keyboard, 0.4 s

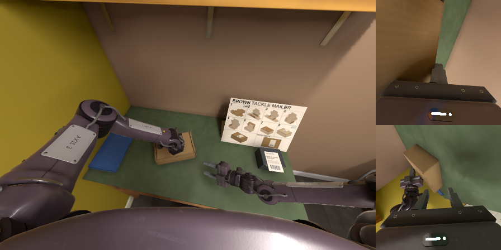R 97 664 227, -78 43 45, 6 78 -62, 48. L -90 674 462, -15 58 80, -18 -81 55, 0. Base. Head 2 52. Camera 759, 0 79 61, 100 0 0

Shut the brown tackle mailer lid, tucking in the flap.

R> d87 r4 s19 i6 e7 l2 L> d1 r8 s4 k3
